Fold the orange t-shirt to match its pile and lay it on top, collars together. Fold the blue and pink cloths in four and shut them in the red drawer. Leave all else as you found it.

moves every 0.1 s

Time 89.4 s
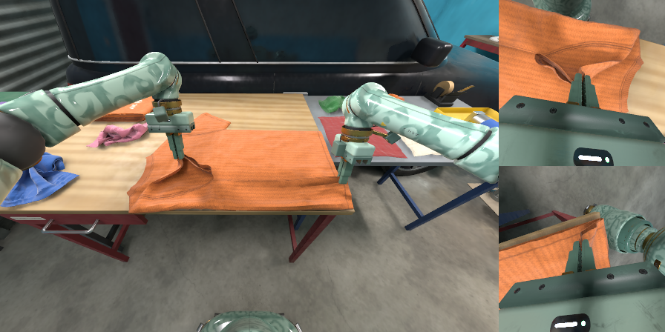C549 R568603324499592462499462408003e611551285 L448593340500593463400500501004e405542299 E500549

R500510508498500500500 L501521513494500500500
R500510507498500500500 L500522512494500500500
R500511507498500499500 L501522511495500500500
R500510507498500499500 L501520510495500500500
R500506504499500500500 L501513506
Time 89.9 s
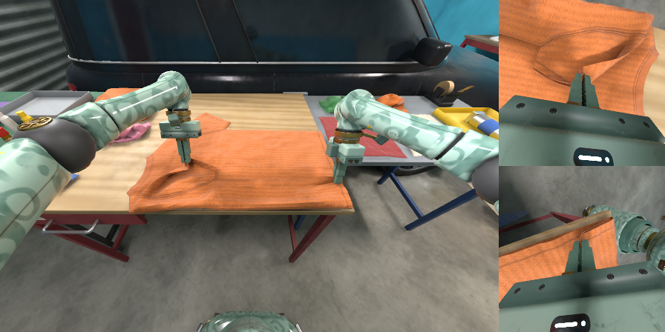C549 R568608328500591458499458409003e606554289 L448604346500588453400501501004e420548304 E500549

R500502501 L500504502
hold
hold
hold
hold
hold
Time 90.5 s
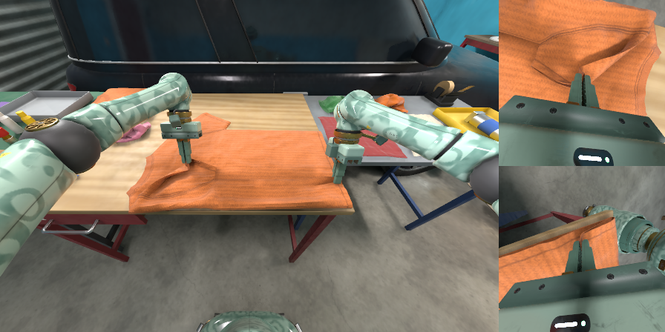C549 R568609328499591458499458409003e605554289 L448605346500588453400500501004e421549304 E500549

R500500499499500500500 L498501503501506497500
R500500499498500500500 L496504507502512494500
R500500498497500500500 L495505509502515493500
R500500498497500500500 L495504508503515493500
R500501498498500500500 L495504507503515493500
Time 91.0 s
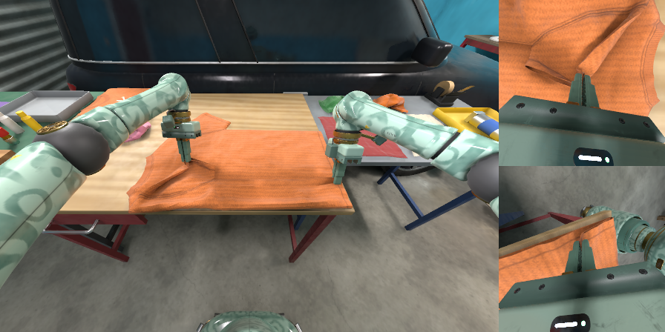C549 R568609328499589455499455411003e604554290 L447606349500590456403510520004e424551305 E500549

R500501499498500500500 L495504506503515493500
L496504505502515493500
R500500499 L496503504503515494500
L497502502503514494500
R500500499500500500521 L498501501503513494526
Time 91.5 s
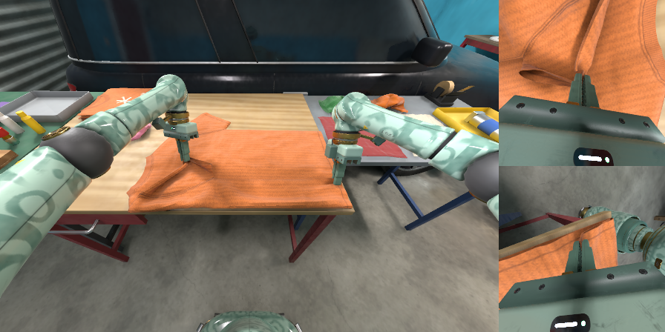C549 R568610328499588453499453412003e604554290 L445608352500592460414520546004e424553304 E500549

R500499501 L499500500502512495500
R500497503501500500515 L500498501503510496524
R500490509506500500500 L499492505506509497500
R499481515511500500506 L497484509508509497500
R500472519515500500500 L498474513510511496500
